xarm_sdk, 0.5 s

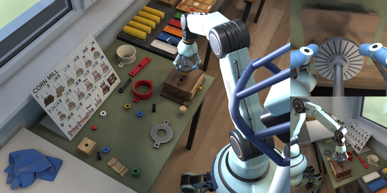R 195 -460 167, -1 0 -100, -75 -66 1, 70, tips 0 -43 146, 37 22 146, -37 21 146. Base. Camera 277 570 1190, 7 -62 -78, -99 -11 0
arm.set_servo_cartesian([195.2, -459.6, 167.4, 179.6, 0.6, -48.6])
arm.set_gripper_position(416)
arm.move_thumb(0.0, -42.6, 146.1)
arm.move_index(37.2, 21.7, 146.2)
arm.move_middle(-37.0, 21.4, 146.3)
base.move(0.0, 0.0, 0.0)

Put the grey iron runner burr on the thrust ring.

arm.set_servo_cartesian([195.2, -459.8, 169.4, 179.6, 0.5, -48.6])
arm.set_gripper_position(474)
arm.move_thumb(0.0, -47.5, 146.4)
arm.move_index(41.1, 24.1, 146.5)
arm.move_middle(-41.6, 23.8, 146.6)
base.move(-0.1, -0.2, 0.0)
